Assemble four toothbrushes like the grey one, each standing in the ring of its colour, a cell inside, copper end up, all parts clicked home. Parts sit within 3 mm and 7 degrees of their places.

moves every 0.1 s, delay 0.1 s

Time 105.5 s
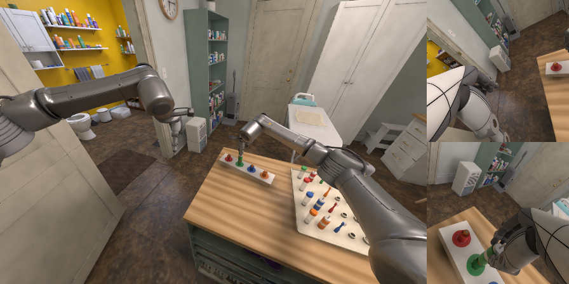C535 R543634416500600502514498599018t516534634i526568635m507568636r489547560e600580325 L466583372500600500508500400104t509510633i525388635m506387635r489387631e388536310

Rt500518495
R500499499t500517495
Rt500518494
R500497499t500518494
Rt500518494
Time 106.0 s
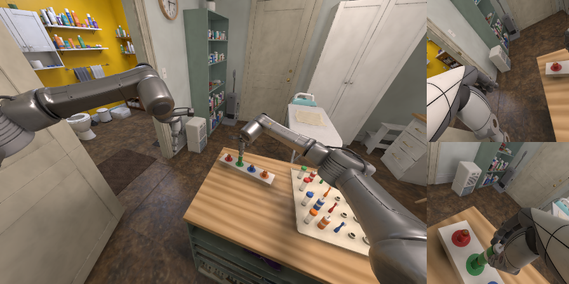C535 R544634416500600502514498599018t516534634i526568635m507568636r489547560e600580325 L466583372500600500508500400104t509510633i525388635m506387635r489387631e388536310

R500499498t500517494
R500502498t500517494
R500505499t500517494
R500506499t500517494
R500504499t500517495
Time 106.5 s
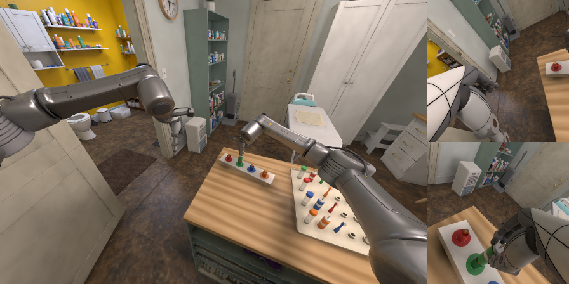C535 R544635416500600502514498599018t516534634i526568635m507568636r489547560e600580325 L466583372500600500508500400104t509510633i525388635m506387635r489387631e388536310

Rt500517495m499492496
Rt500517495
Rt500517495
Rt500518494
R500499498t500521493i498489497m500491497
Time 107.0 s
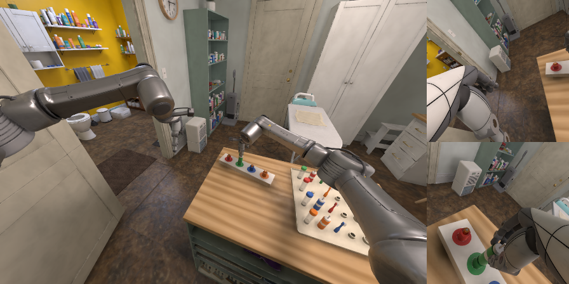C535 R544636416500600502514498599018t516534634i526567635m507568635r489547560e600581325 L466583372500600500508500400104t509510633i525388635m506387635r489387631e388536310

R499502497t501529489i498485495m500487495
R499505497t501529489
R499507498t501529488
R500510498t501529488m499487494
R501512498t501529489
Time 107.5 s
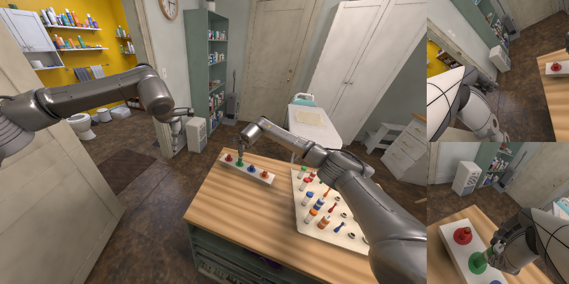C535 R544637416500600502514498599017t516534634i526567635m508568635r489547560e600582325 L466583372500600500508500400104t509510633i525388635m506387635r489387631e388536311

R501513498t501529489
R501512499t503529489m499486495
R501511499t503529489
R501506499t503529489
R501500498t503529488
